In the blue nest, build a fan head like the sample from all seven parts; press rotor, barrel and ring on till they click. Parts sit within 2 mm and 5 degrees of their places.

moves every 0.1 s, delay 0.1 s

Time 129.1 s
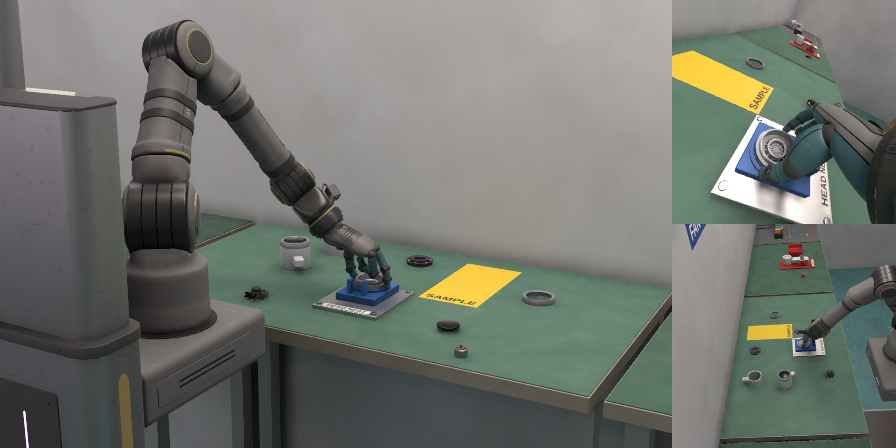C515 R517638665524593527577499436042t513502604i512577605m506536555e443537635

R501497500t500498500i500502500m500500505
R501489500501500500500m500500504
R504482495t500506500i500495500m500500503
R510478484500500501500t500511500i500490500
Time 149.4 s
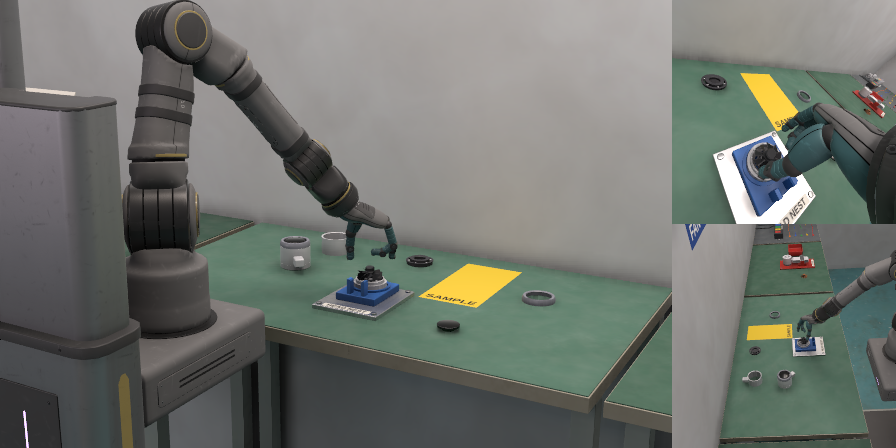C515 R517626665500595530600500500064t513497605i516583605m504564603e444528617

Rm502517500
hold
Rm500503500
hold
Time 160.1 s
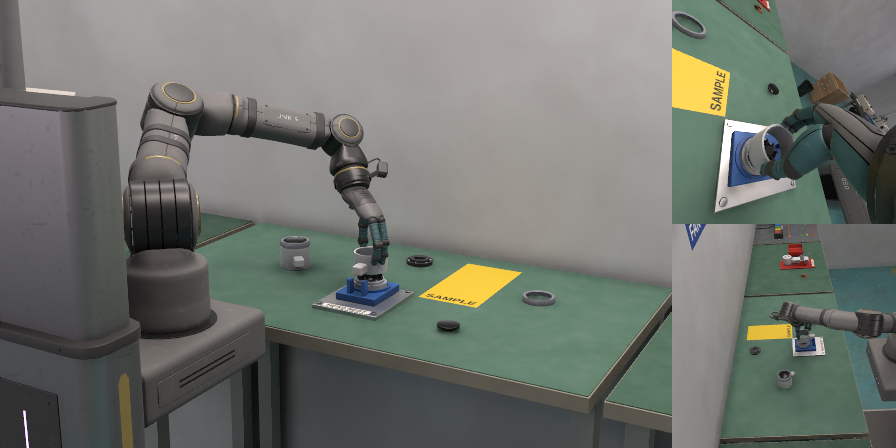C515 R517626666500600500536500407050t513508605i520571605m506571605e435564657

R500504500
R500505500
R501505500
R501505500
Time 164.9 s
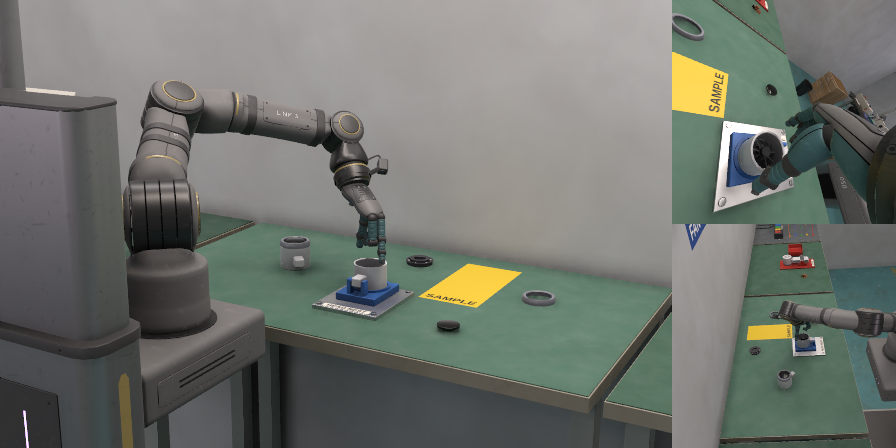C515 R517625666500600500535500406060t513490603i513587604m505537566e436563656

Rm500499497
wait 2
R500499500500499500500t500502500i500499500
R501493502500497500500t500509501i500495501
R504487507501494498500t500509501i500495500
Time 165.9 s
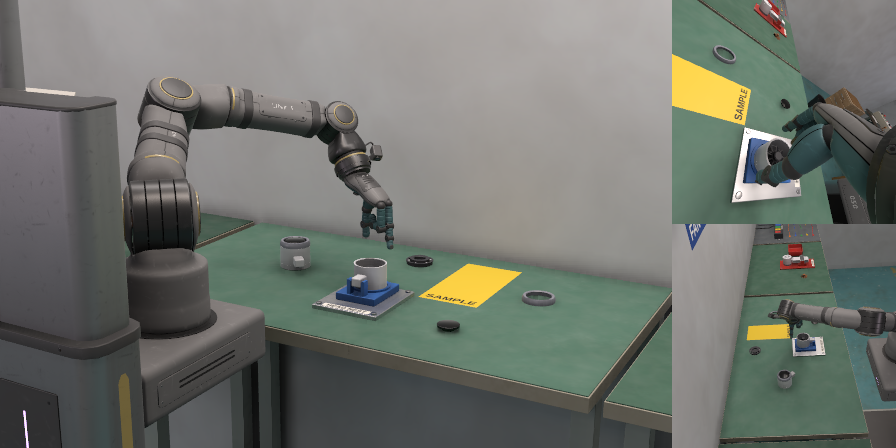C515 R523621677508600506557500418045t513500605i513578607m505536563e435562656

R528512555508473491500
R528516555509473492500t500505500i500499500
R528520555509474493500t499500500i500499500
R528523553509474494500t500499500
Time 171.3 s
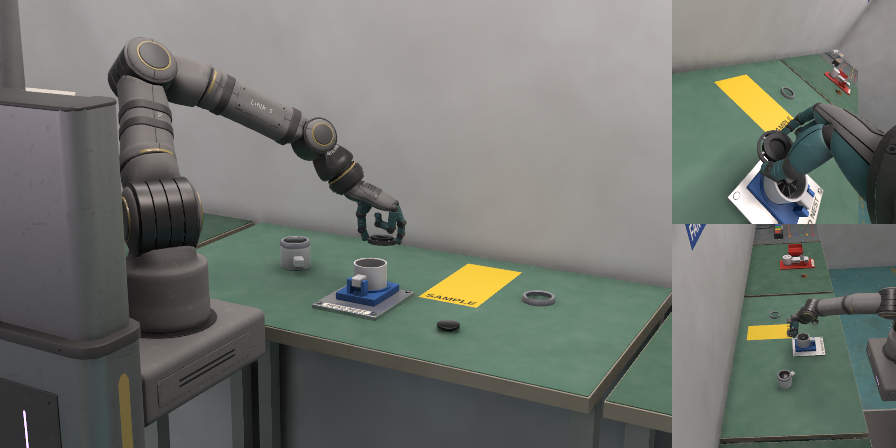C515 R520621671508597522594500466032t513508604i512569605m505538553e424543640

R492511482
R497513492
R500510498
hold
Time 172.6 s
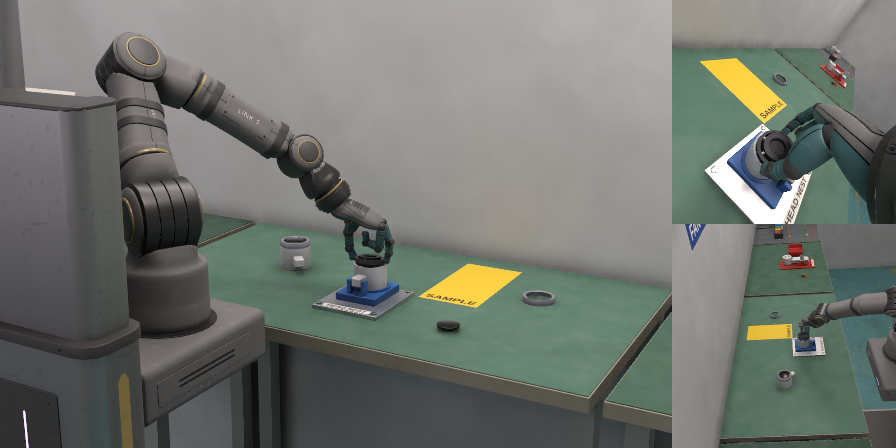C515 R517628665508597522594500466032t513508604i512569605m505538553e423543640

R501502500507500498500
R500501499511500496500
R499501498511500496500
hold
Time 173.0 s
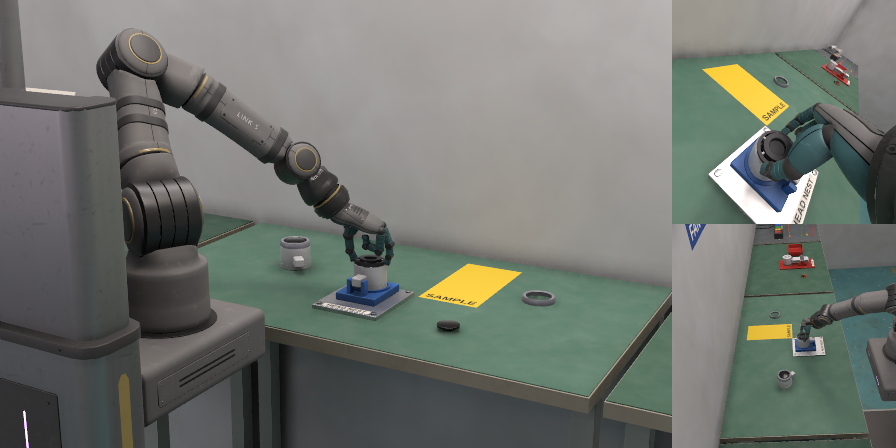C515 R517628665513594533594499466032t513508604i512569605m505538553e424540637

hold
hold
R501501500501500500500t499508500i501493500
R501501500502500500500t500503500i501497500
Rt500499500i499500500
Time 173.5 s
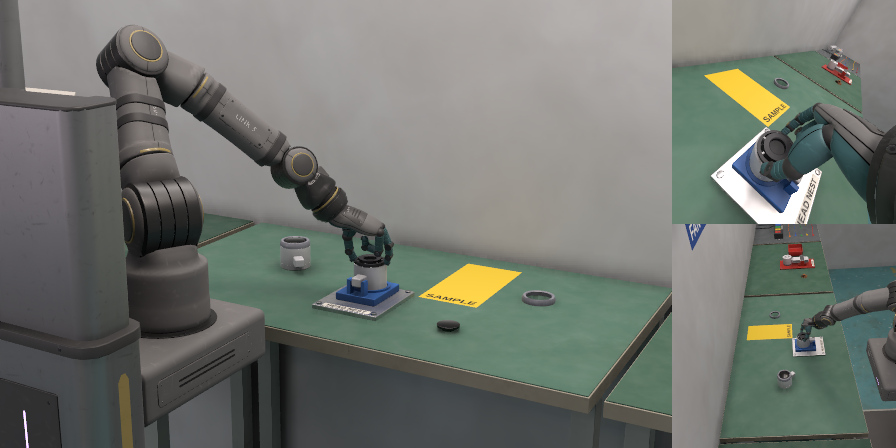C515 R517628665513593535594500466032t513508604i513569605m505538553e425540636

Ri499501500
Rt500498500i499502500
Rt500498500i500502500
Rt500496500i500504500
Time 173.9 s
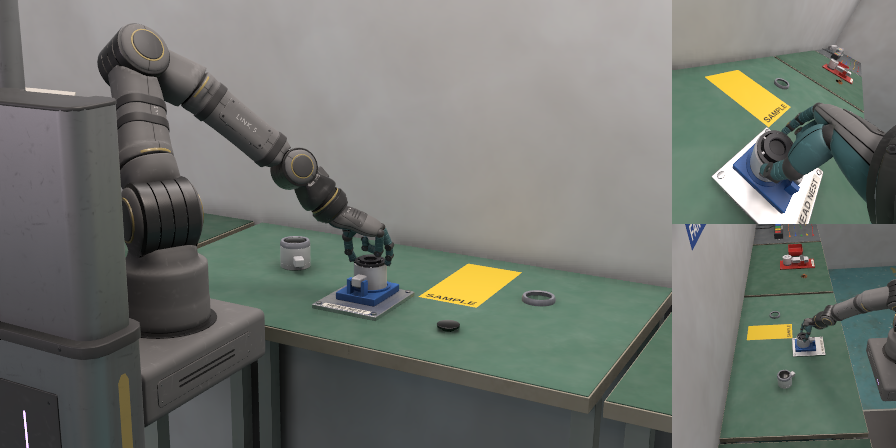C515 R517628665513592536594500466035t513506604i512571605m505538553e425539636

Rt500496500i501506500m500499504
Rm500500505
R501499500t500499500i500502500m500500505
R501492499m500500505
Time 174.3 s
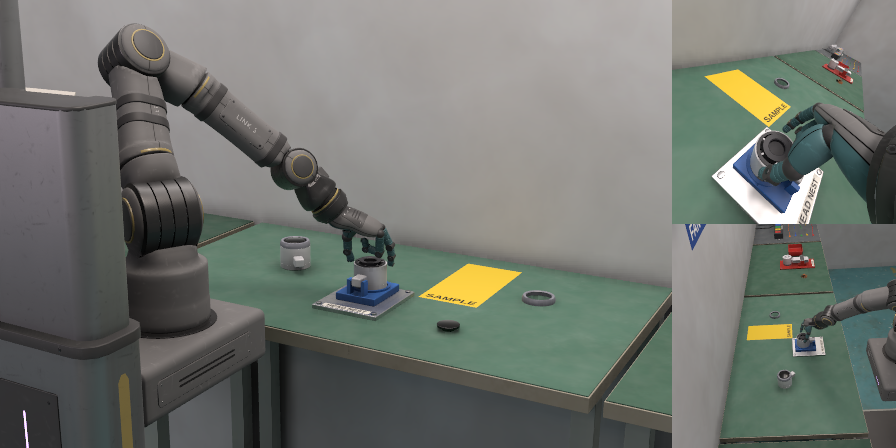C515 R517628665513592536594500466042t513502604i513577605m505537557e425539636

R502484498t500503500i500498500m500499505
R509481489t500506500i500495500m500500503
R519484478499499500500
R530493466498499501500t500502500i500499500
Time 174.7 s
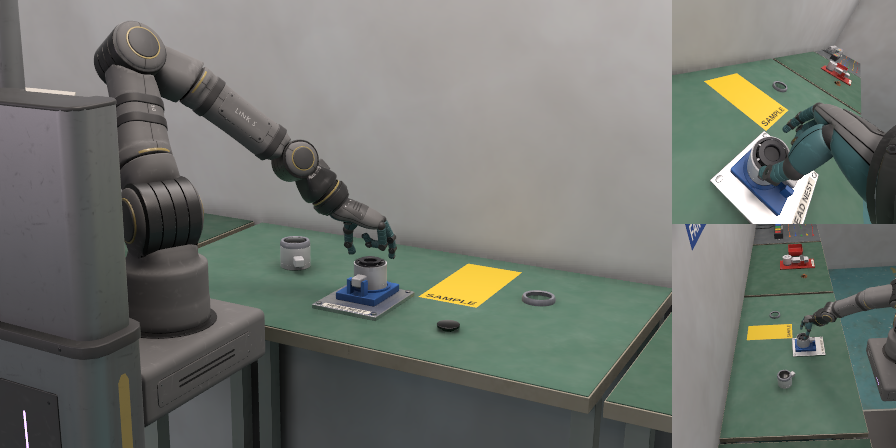C515 R519623663513592536594500466036t513506604i513573605m505537562e427536632

R536501458497500501500t500505500i500495500m500500499
R539509454497500501500t500499500i500499500m500499500
R539513454497500501500t500504500i500495500m500500499
R538516456t500499500i500501500m500500501
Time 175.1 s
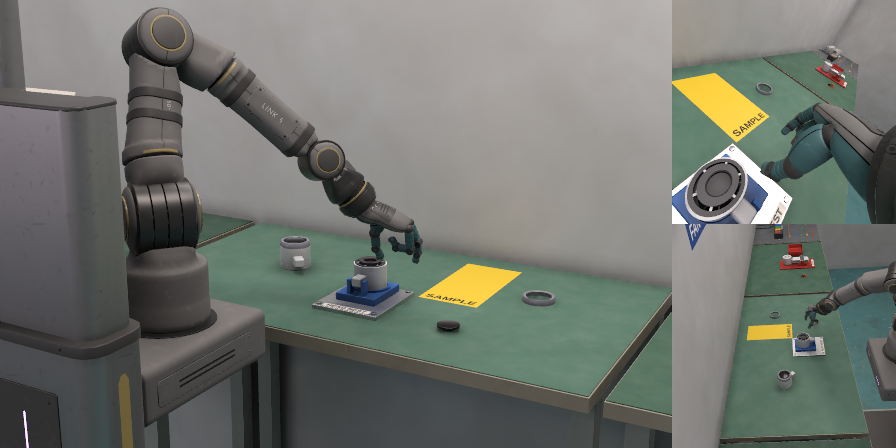C515 R531624648512594533594500466032t513509604i513570605m505536562e443531625

R536518459498500500500i500501500
R532521462
R528525467498501501500
R520526476499501501500
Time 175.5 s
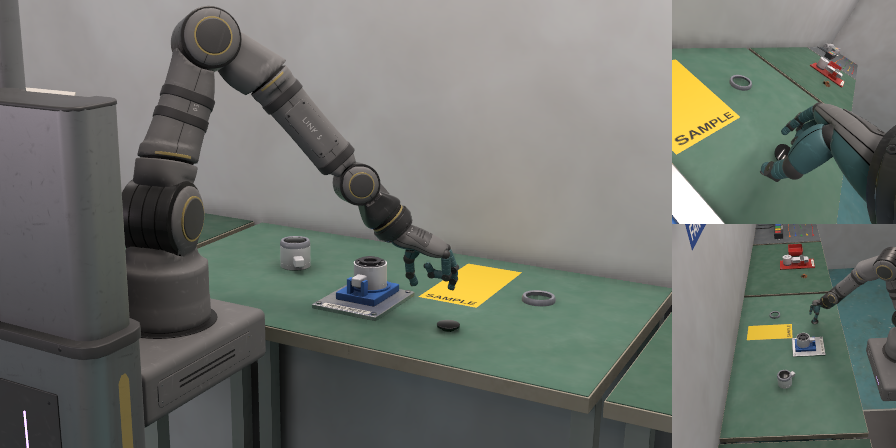C515 R544631633511594531594500467032t513509604i513570605m505537563e461532618

R511523487
R504516495
hold
hold
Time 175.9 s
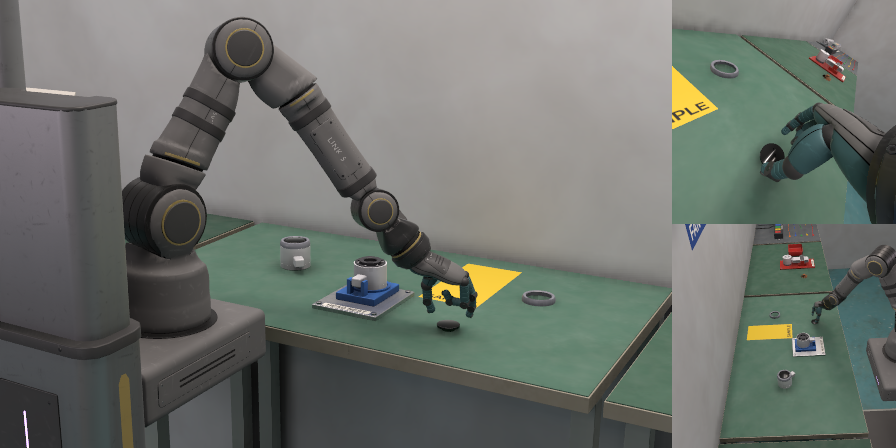C515 R548639628510595530594500466032t513508604i513570605m505537563e468535617

R500500500
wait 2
R499503500t500503500i500498500
R498507500t501507500i501494500m500500498
R498509500t500502500i500499500m500500499
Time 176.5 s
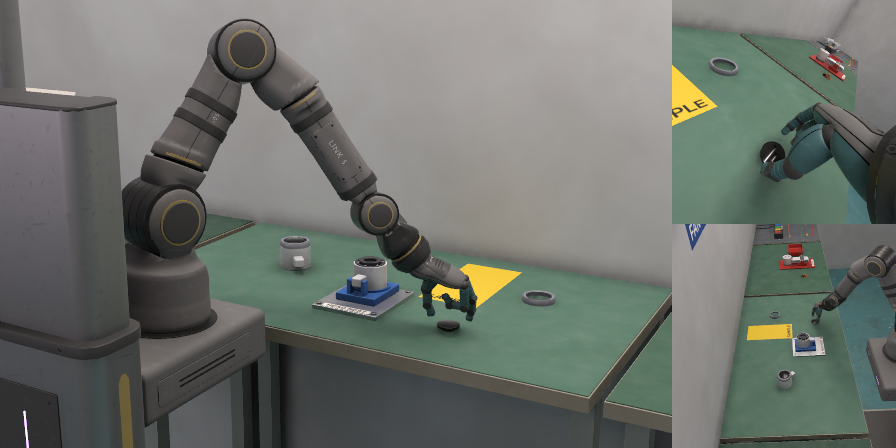C515 R547640628511595530594500466031t513510604i513569605m505537563e468535617

R499509500t500499500
R500507499i500502500m500500501
R500505500
R500503500
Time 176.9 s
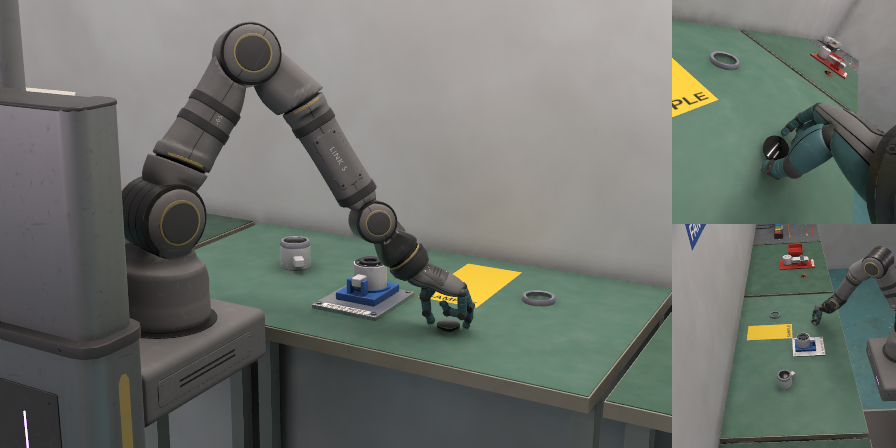C515 R547643628511595530594500466029t513511604i513569605m505537562e470536618

hold
hold
Rt500503500i500497500
Rt500506500i500495500
hold
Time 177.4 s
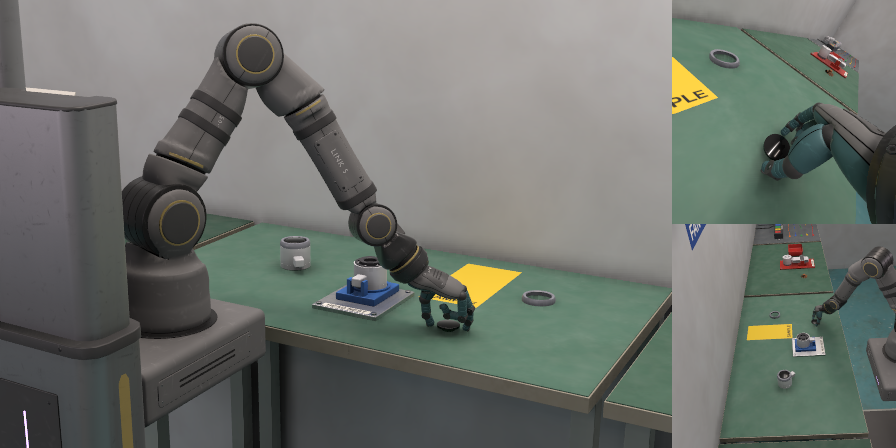C515 R547644628511595530594500466028t513511604i513567605m505537562e470536618

Rt500504500i500495500
Rt500504500i500495500
Ri500495500
Rt500502500i500497500
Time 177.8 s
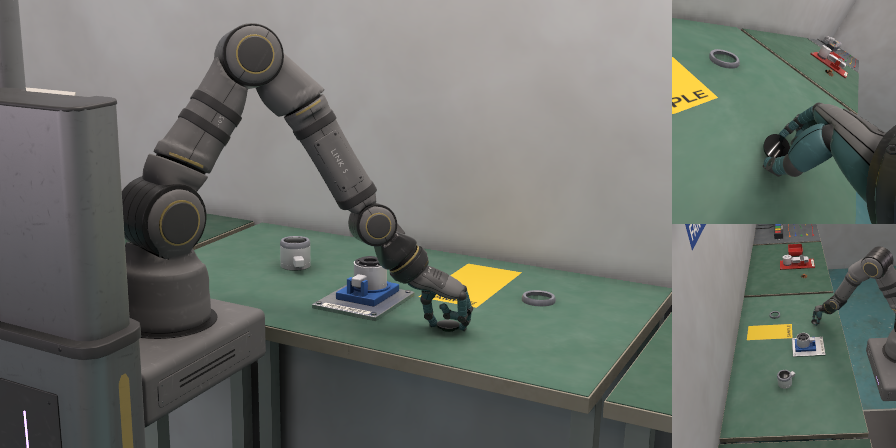C515 R547644628511595530594500466021t513516605i513562606m505537562e470536618

Rt500506499i500493499m500500498
Rm500500497
Rt501508499i501492499
Rm500500497
Rt500508499
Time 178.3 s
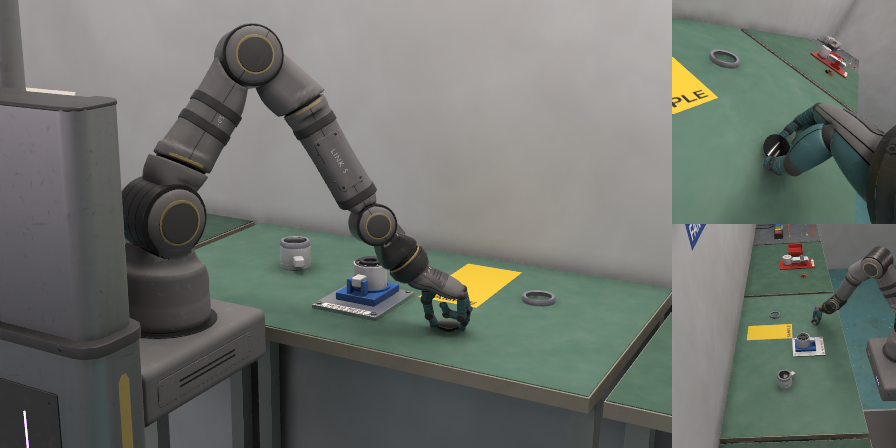C515 R547644628511595530594500466020t513516605i513562606m505537559e470536618

Rm500500497
hold
R500499501
R498491503499500500500m500500498
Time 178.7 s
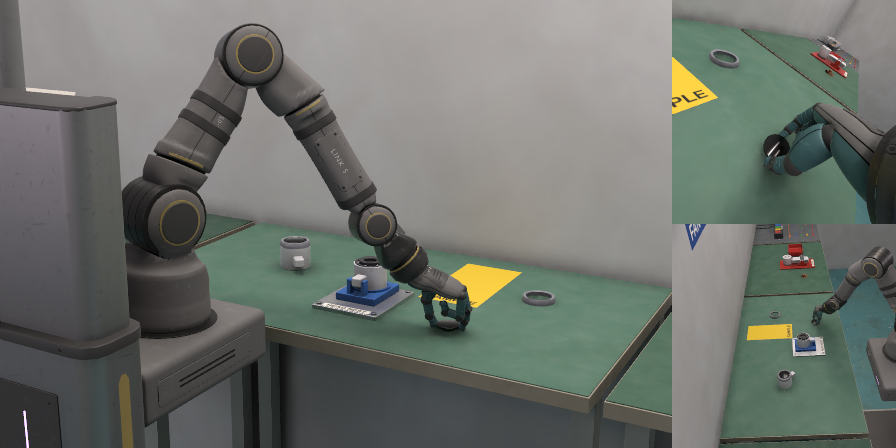C515 R547643628511595530594500466020t513517605i513562606m505537556e470536618

R495482506
R488475515497500501500
R481472524496500502500
R475473533496500502500
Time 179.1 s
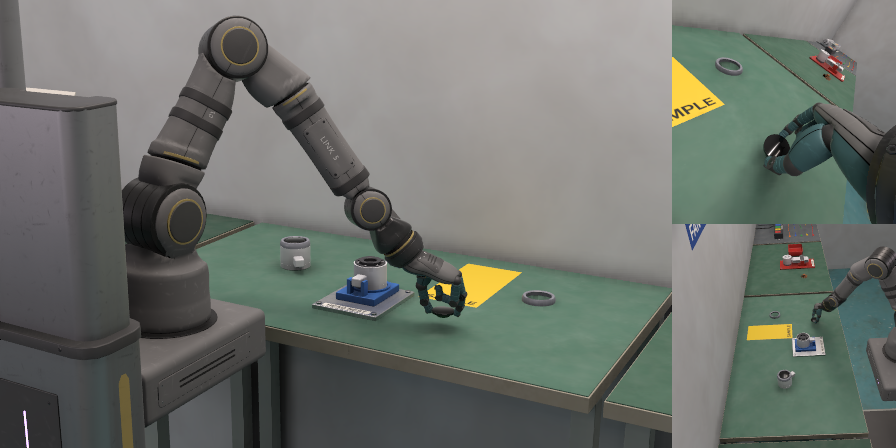C515 R543636632509596527594500466020t512517605i513562606m505537555e460533622

R471475537496500502500
R469476540495500501500
R467476544495500501500
R465478546495500501500
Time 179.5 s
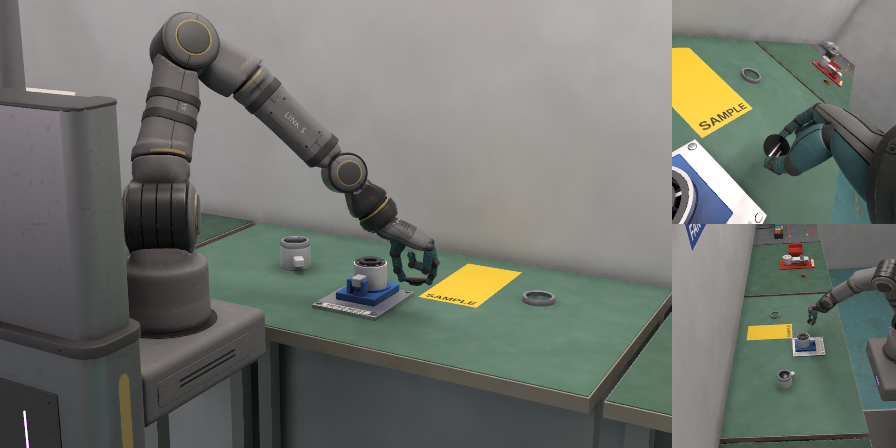C515 R532627646507597522594500466020t512517605i513562606m505537555e440536633

R464481546495499502500
R466487542495499502500
R472493535496500501500
R480501525497500501500
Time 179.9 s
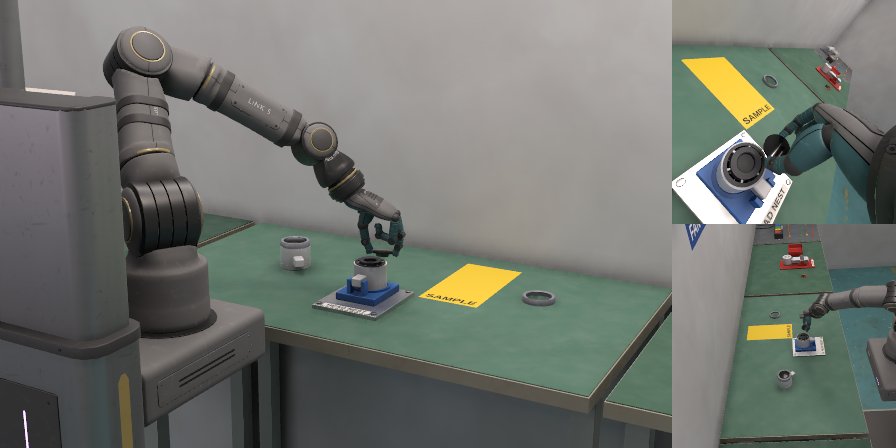C515 R519621662506599516594500466020t512517605i513562606m505537555e424542639

R490508514
R497510505
R501507500
hold
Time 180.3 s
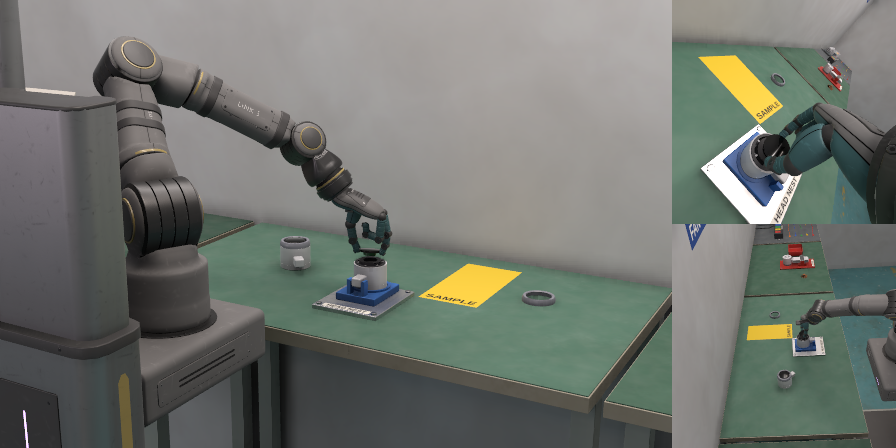C515 R517624665505599514594500466020t512517605i513562606m505537555e422545641

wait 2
R501501500
R501502501499500500500
R502504501
R502505501t501508499i500492498m500501499
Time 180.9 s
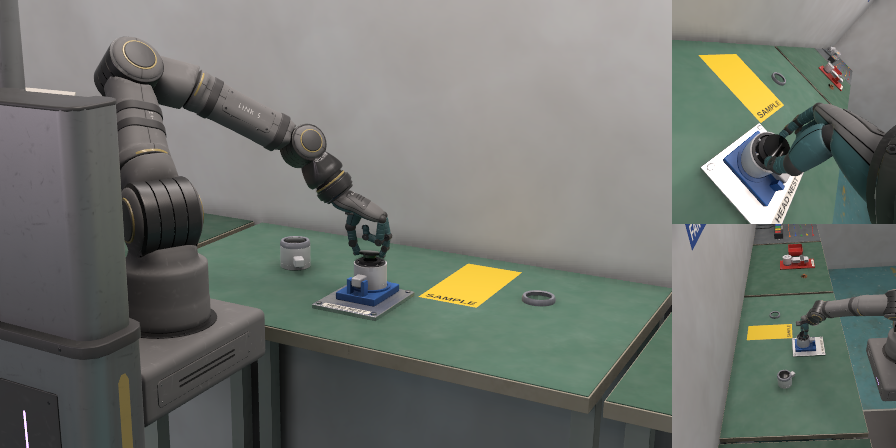C515 R517625665505599514594500466020t512517605i513562606m505537555e422545642

R501505500
R501503501503500499500
R501502501507500498500
R500503499512500496500
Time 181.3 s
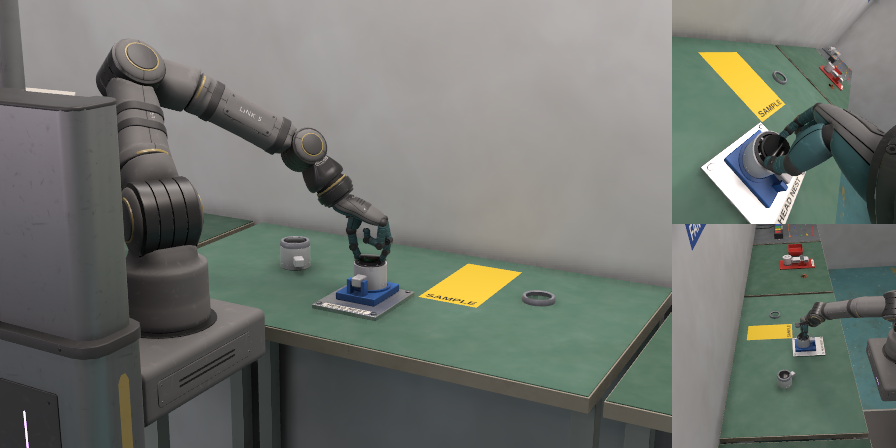C515 R517626666506599516594500466020t513516605i512561605m505538554e423545641

R500503497514500496500
R500502497510500497500
hold
R500501500
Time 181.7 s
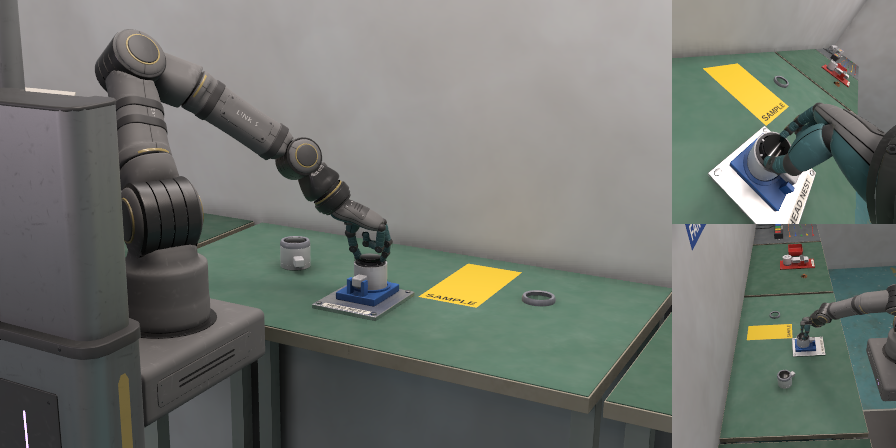C515 R517627665510595529594500466020t514516605i512561605m505538554e424541638

hold
hold
R500501500501500500500t500505499i501495499
R500501500502500499500t500501500i500499500
Rt500499500i500501500
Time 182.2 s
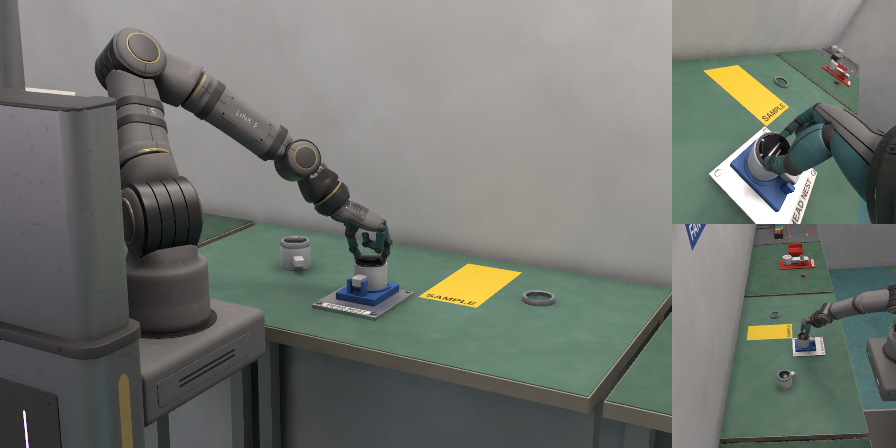C515 R517627666510595530594500466020t514517605i512562605m505538554e424541637

R501501500t500498500i500501500
R501501500t500497500i500502500
Rt500497500i500503500
Rt500495500i500506500m500499502
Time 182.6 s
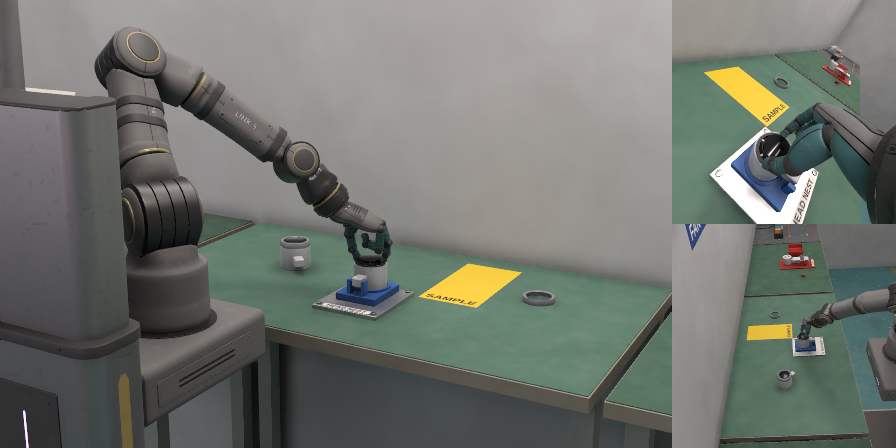C515 R517627665511594531594500466024t514514605i512563605m505538554e424541637

Rt499497500i500506500m500500505
R501497500i500503500m500499506
R502490500m500500505
R509485500t500496500i501503500m500500504
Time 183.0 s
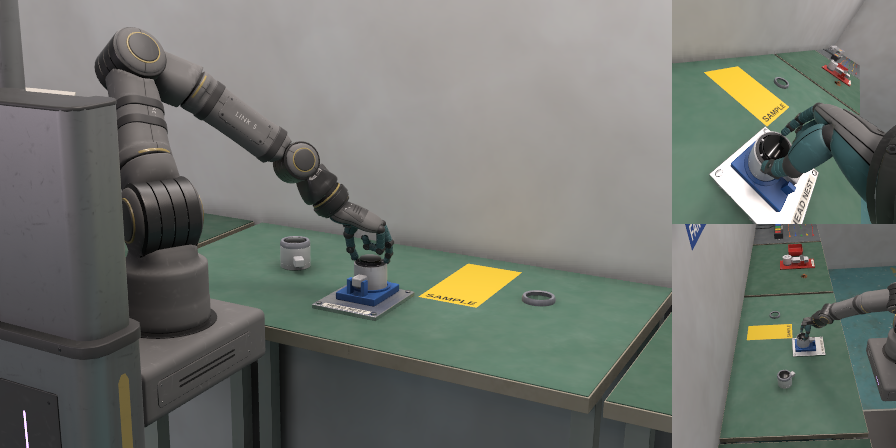C515 R517627665511594531594500466029t513511605i512569605m505537559e423540637

R524485499t500490500i501509500
R541489498t500488500i500512500
R554495498
R560500497501500500500i500504500
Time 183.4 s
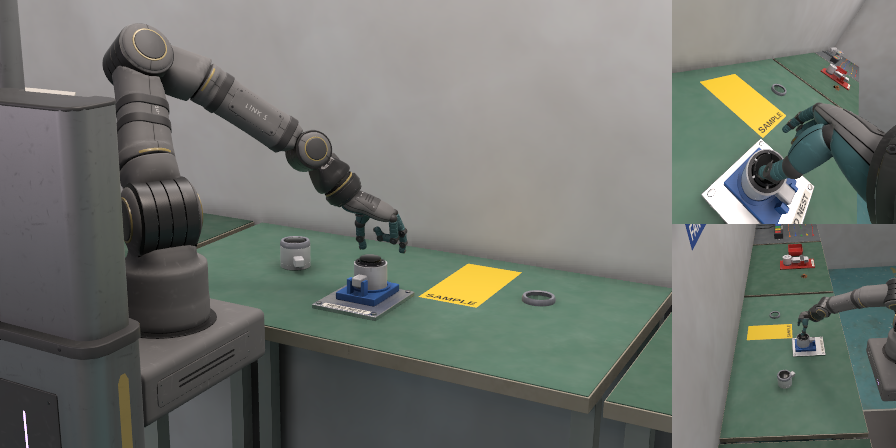C515 R527622665511594531594500466045t513501605i513579605m505537562e434539638

R562504497
R562506497
R562509498
R561511498501500499500
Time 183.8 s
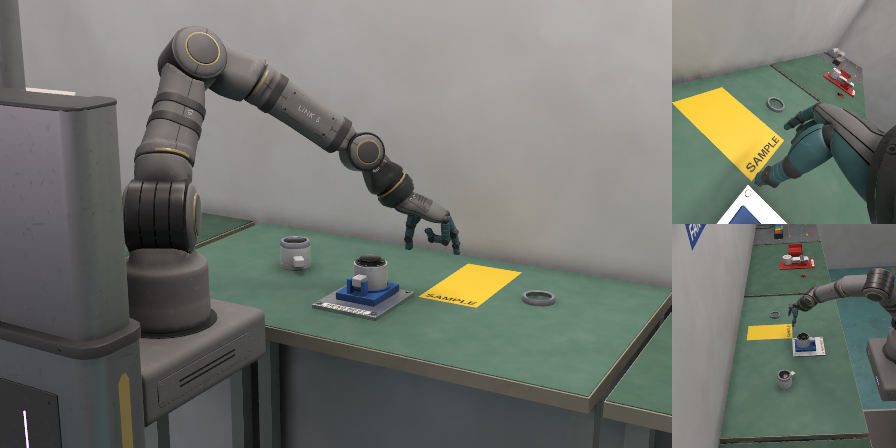C515 R549623664511594532594501466049t513498605i513581605m505537562e455543640

R561513498
R560515497
R560517498
R556520498
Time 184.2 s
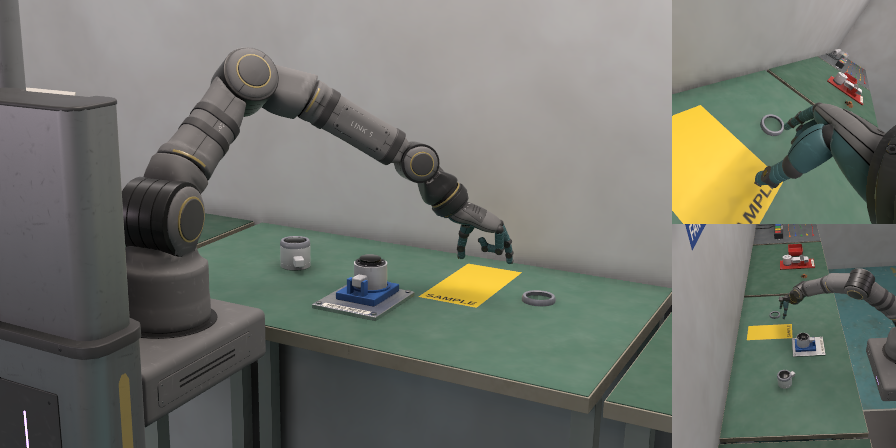C515 R572628663511594532594500466049t513498605i513581605m505537562e474554639

R549523499
R536524499
R521522500
R508517500501500499500
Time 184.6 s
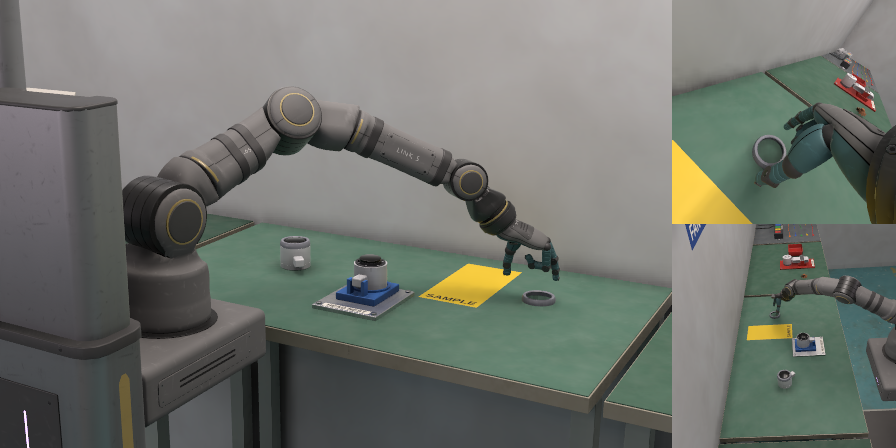C515 R589636662511594532594501466049t513498605i513581605m505537562e486567637

R502510500
hold
hold
hold
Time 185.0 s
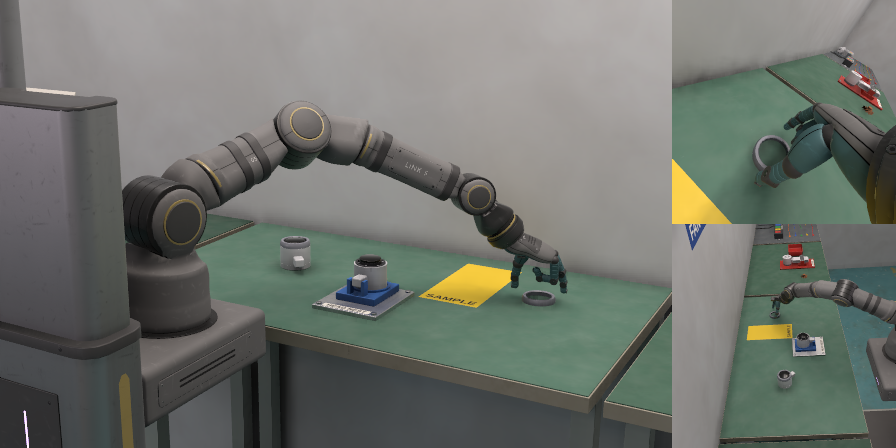C515 R590640662512594533594500466049t513498605i513581605m505537562e487569637

hold
hold
R499499501
hold
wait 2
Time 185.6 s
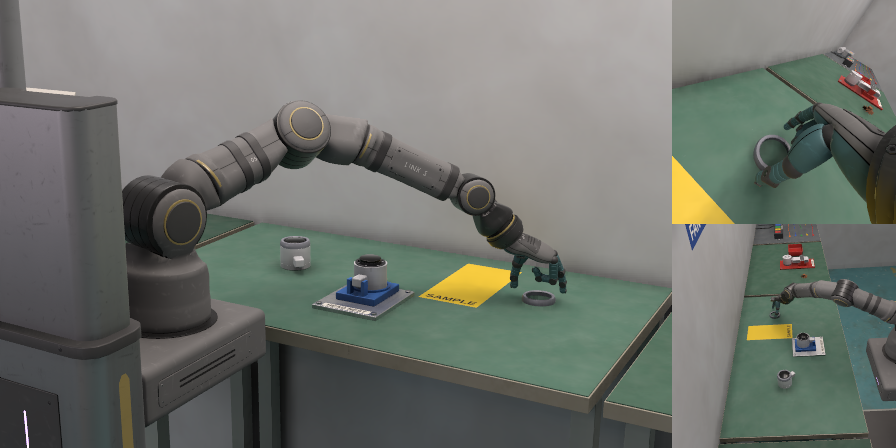C515 R590640662512594533594500466049t513498605i513581605m505537562e487569637

R500503499t500501500i500499500
R501506498t500502500i500497500
R501509498m500500499
R500509499t499500500i500499500m500499500
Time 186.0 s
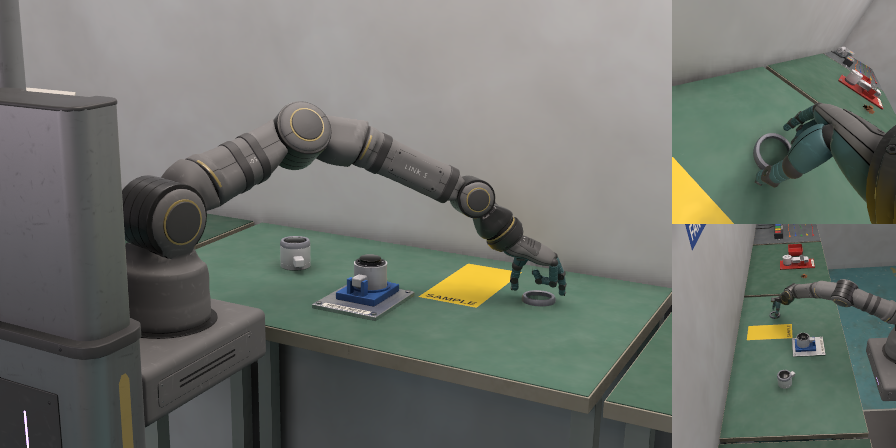C515 R590641661512594533594500466046t513499605i513579605m505537562e487570637

R500508500t500502500i500498500m500500499
R500506500t500500499i500501500m500500501
Ri500501500
Rt500499500
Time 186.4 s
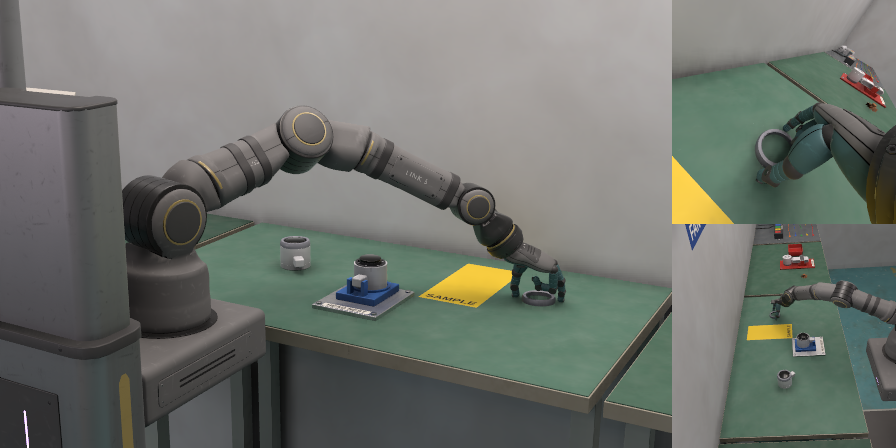C515 R590644662512594533594500466045t513500604i513579605m505537562e488571637

hold
Rt500506501i500496500
Rt500505500
Ri500496500
Rt500503500i500496500
Rt499504500i500496500
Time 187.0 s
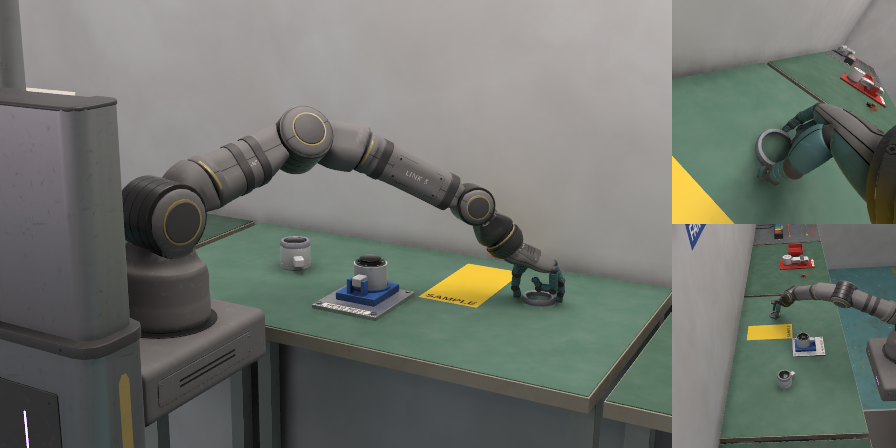C515 R590644662512594533594500466039t513504604i513574605m505537563e488571637

Ri500496500
Ri500496500
Rt500501500i500498500
Rt500502500m500500498
Rt500503500i500498500
Rm500500497
Ri500497500
hold
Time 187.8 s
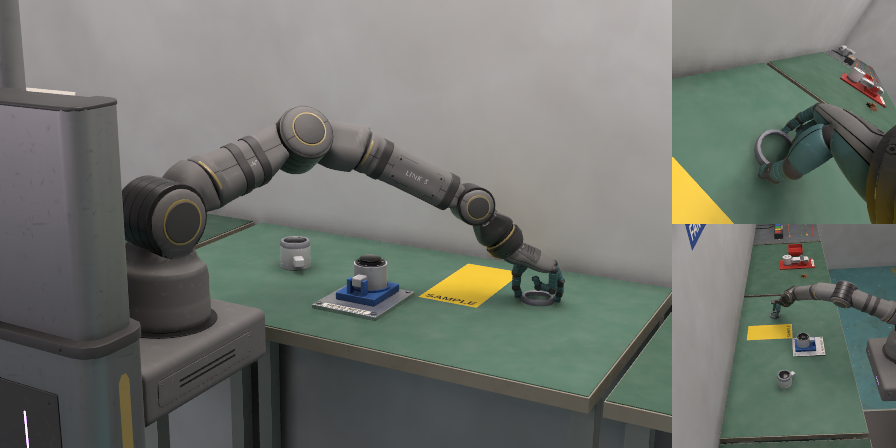C515 R590644661512594533594500466036t513505604i513572605m505537559e488571637

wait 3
R500501500
hold
hold
R497493500
R491484500
R477474501
R462471502
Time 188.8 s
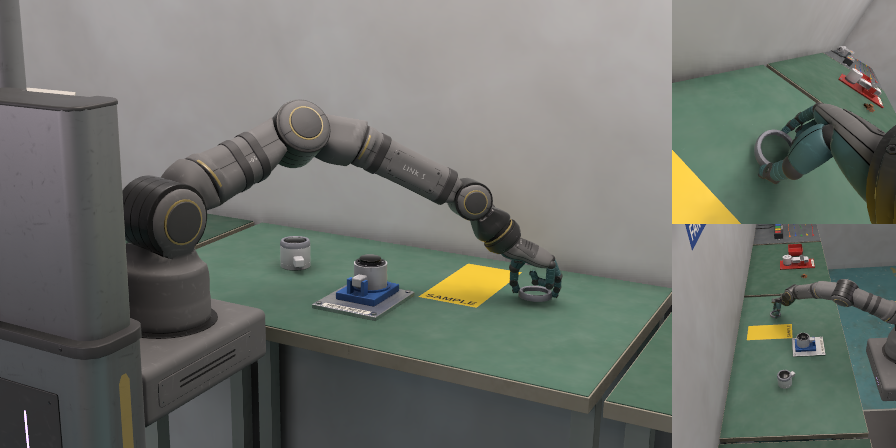C515 R586639661512594533594500466036t513505604i513572605m505537559e484565638

R450472502
R444475502
R441478502
R441480502
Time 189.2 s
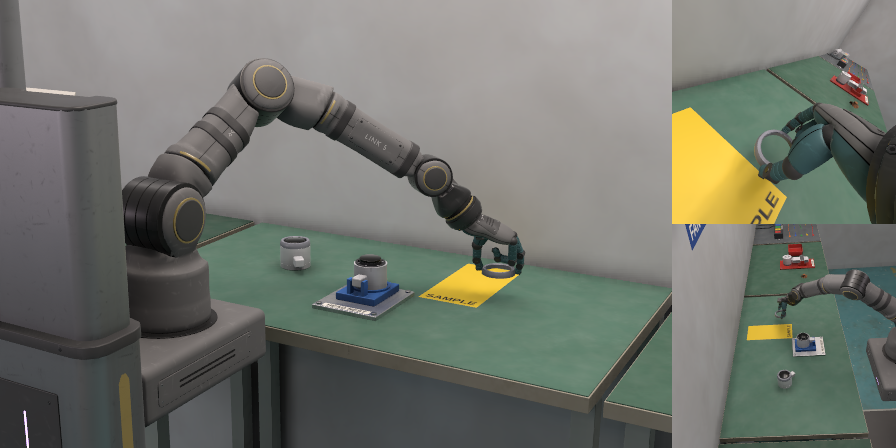C515 R567629663512593533594500466036t513505604i513572605m505537559e468549639

R441482502
R440484502
R439486503
R439487503
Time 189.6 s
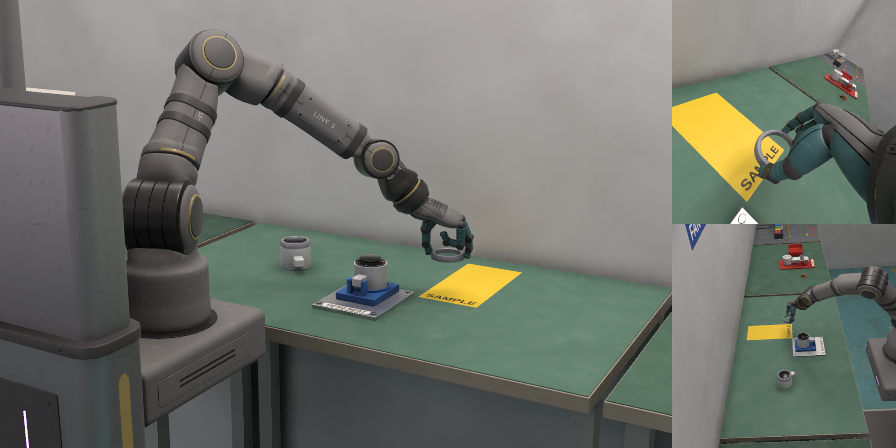C515 R545623664512593533594500466036t513505604i513572605m505537559e448540638

R440489503
R442492502
R450498502
R461504502
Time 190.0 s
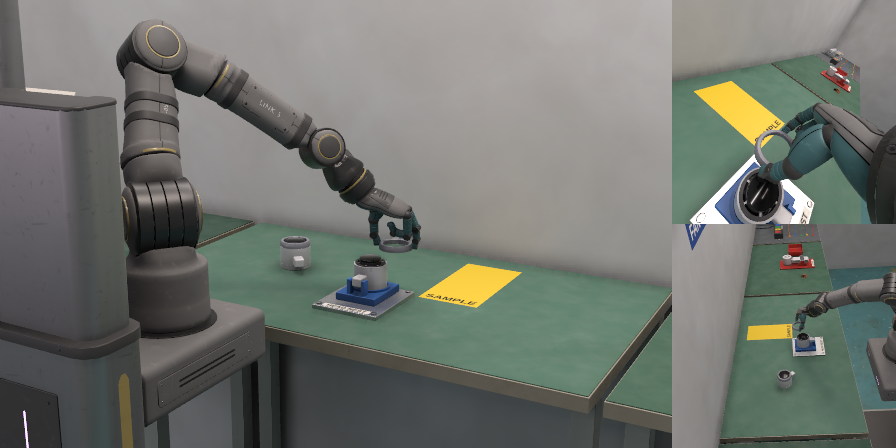C515 R523620665512594533594500466036t513505604i513572605m505537559e428538635

R477510502
R489513501
R497510500
hold
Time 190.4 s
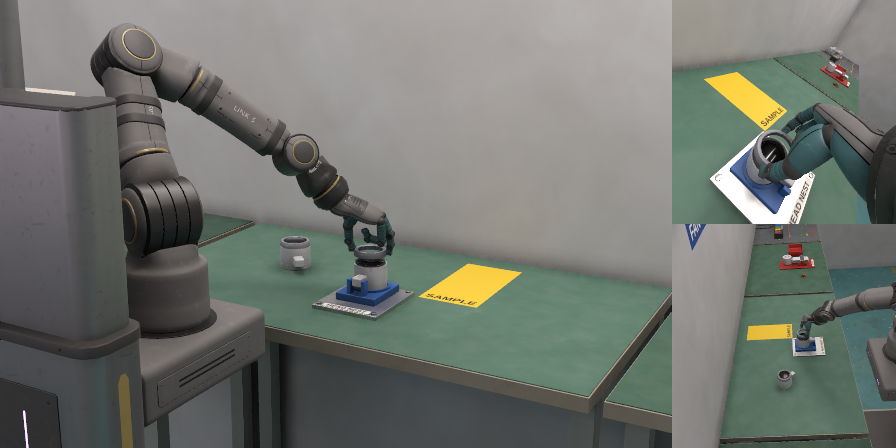C515 R517624665512594533594500466036t513505604i513572605m505537559e423539635

R501501500
hold
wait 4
R502499500
hold
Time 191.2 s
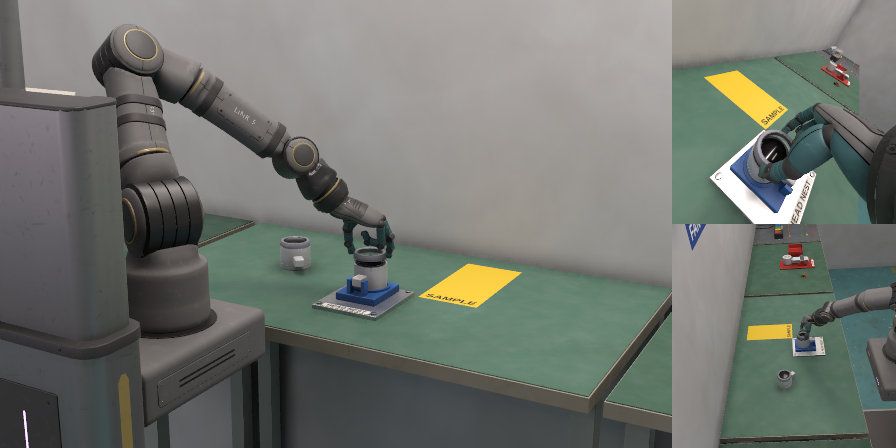C515 R517625665512594533594500466036t513505604i513572605m505537559e423539635

hold
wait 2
R500501501
R500503501499500500500
R500504501
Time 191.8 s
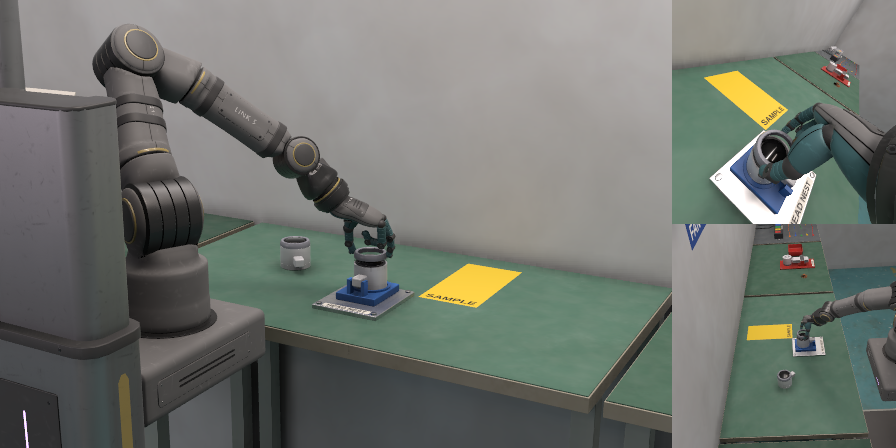C515 R517625665512594533594500466036t513505604i513572605m505537559e423540636

R501505501
R501506500
R501506500
hold
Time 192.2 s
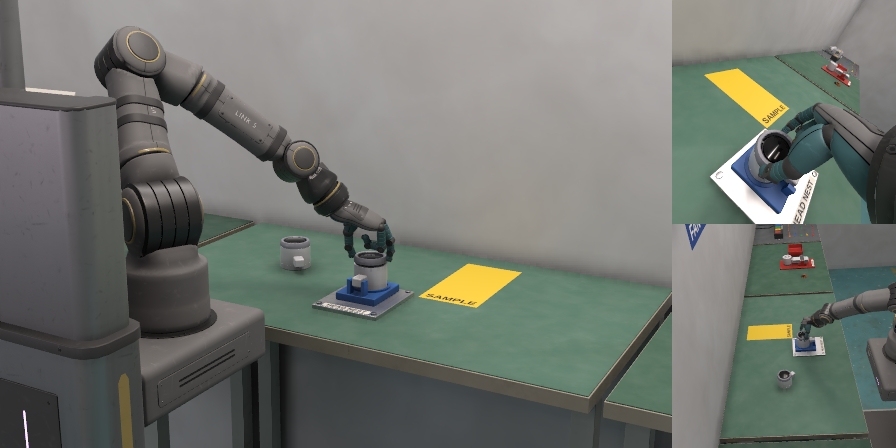C515 R517627666512594532594500466036t513505604i513572605m505537559e424540637

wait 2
R500501500501500500500t499501500i500499500
R500501500502500500500t500499500i500499500
R500501500501500500500i500501500
R501500500499500500500t500498500i500502500
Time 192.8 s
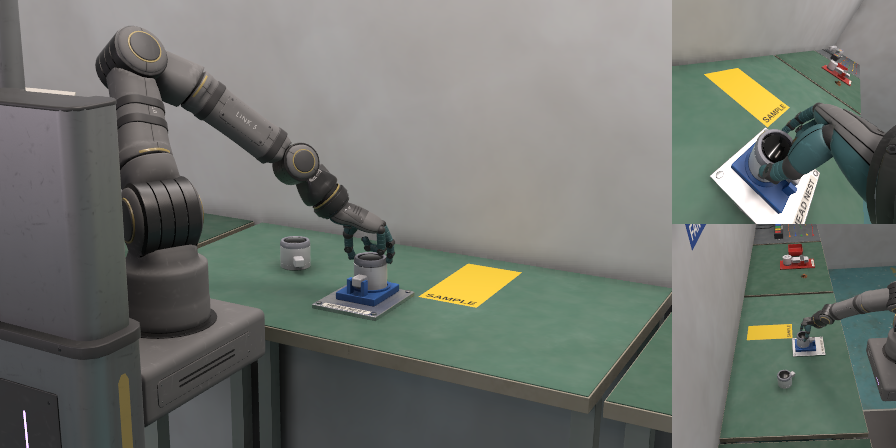C515 R517627666512593534594500466037t513504604i513572605m505537559e424540637

R500497500t500498500i500503500
R499495500t500497500i500503500
R499493500t500498500i500503500m500500501
R500492499t500503500i500497500m500500503
